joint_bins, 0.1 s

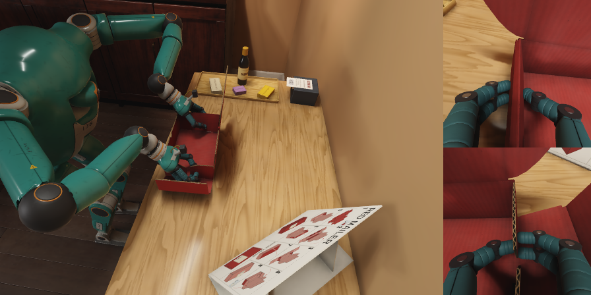R joints 92 69 -82 128 -153 73 5, 549 -170 804, 71 3 -71, 3 -100 -1, 0, tips 0 -8 129, 12 7 131, -12 7 130. L joints 104 54 -91 124 -150 78 20, 546 75 816, 72 -8 -69, -1 -99 10, 16, tips 0 16 143, 12 -16 144, -12 -18 145. Torso joints 384. Base. Camera 660 -677 1499, -4 68 -73, 100 8 3

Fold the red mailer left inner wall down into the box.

128 128 128 128 128 128 128 0 128 128 128 128 128 128 128 128 128 128 128 128 127 128 128 128 0 128 126 127 128 128 128 128 130 127 128 128 128 128
